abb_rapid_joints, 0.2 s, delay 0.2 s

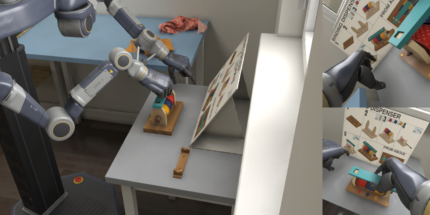R joints -56 42 -5 78 -8 -78 52, 388 289 123, -11 39 -91, 96 27 -1, 17, tips 15 24 125, 15 66 126, 6 45 63, -10 43 56, -22 42 51. L joints 107 94 -126 112 7 -18 69, 378 477 66, 21 22 -95, -97 -4 -22, 55, tips 15 1 124, 15 -95 126, 6 -43 74, -10 -41 66, -21 -39 60. Torso joints 480. Base. Camera 1034 -723 895, -45 69 -57, 86 51 -5
T_ROB_R: MoveAbsJ [-55.8,41.7,-5.1,77.9,-8.3,-78.1,52.3], vmax, fine, tool0;
T_ROB_R: g_MoveTo 17.0;
T_ROB_R: Set_thumb [15.2,23.5,124.7];
T_ROB_R: Set_index [14.8,66.0,125.6];
T_ROB_R: Set_middle [6.3,45.0,63.2];
T_ROB_R: Set_ring [-9.9,43.2,56.5];
T_ROB_R: Set_little [-21.9,41.7,51.0];
T_ROB_L: MoveAbsJ [106.8,93.8,-126.5,111.9,7.3,-18.0,69.3], vmax, fine, tool0;
T_ROB_L: g_MoveTo 54.6;
T_ROB_L: Set_thumb [15.1,0.8,124.3];
T_ROB_L: Set_index [14.8,-94.6,125.6];
T_ROB_L: Set_middle [6.1,-43.0,74.1];
T_ROB_L: Set_ring [-10.0,-40.6,65.6];
T_ROB_L: Set_little [-21.1,-38.8,59.7];
Set_torso [480.2];
Set_base [0.0,0.0,0.0];

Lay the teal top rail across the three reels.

T_ROB_R: MoveAbsJ [-55.6,40.7,-4.9,77.8,-8.1,-76.8,52.4], vmax, fine, tool0;
T_ROB_R: g_MoveTo 2.2;
T_ROB_R: Set_thumb [15.6,32.2,123.2];
T_ROB_R: Set_index [15.9,57.6,123.6];
T_ROB_R: Set_middle [6.3,44.7,62.9];
T_ROB_R: Set_ring [-10.0,43.3,56.6];
T_ROB_R: Set_little [-21.4,41.4,51.2];
T_ROB_L: g_MoveTo 55.1;
T_ROB_L: Set_thumb [15.0,0.9,124.4];
T_ROB_L: Set_index [14.9,-94.7,125.5];
T_ROB_L: Set_middle [6.1,-43.1,73.6];
T_ROB_L: Set_ring [-10.0,-40.5,65.5];
T_ROB_L: Set_little [-21.1,-38.9,59.1];
Set_base [-0.1,0.1,0.0];
